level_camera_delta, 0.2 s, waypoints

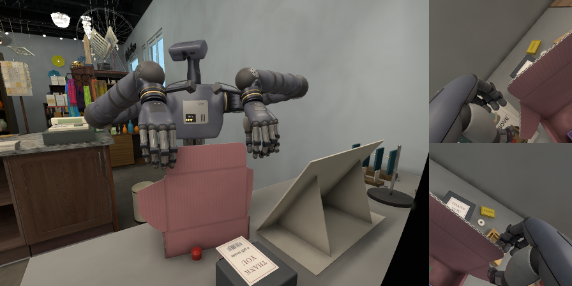R -111 139 456, 0 100 0, 37 0 -93, 34, tips 15 22 124, 21 71 125, 4 71 126, -13 72 122, -28 73 109. L 108 143 546, 0 100 0, -22 0 97, 35, tips 15 -19 125, 21 -68 126, 4 -70 125, -13 -71 121, -28 -90 109. Base. Camera 1262, 0 21 98, 100 0 0

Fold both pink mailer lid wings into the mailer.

R465520489500486500501t500500500i500500500m500500500r500500500l500500500 L488492483500499500491t500495500i500506500m500505500r500505500l500500500 B500500500
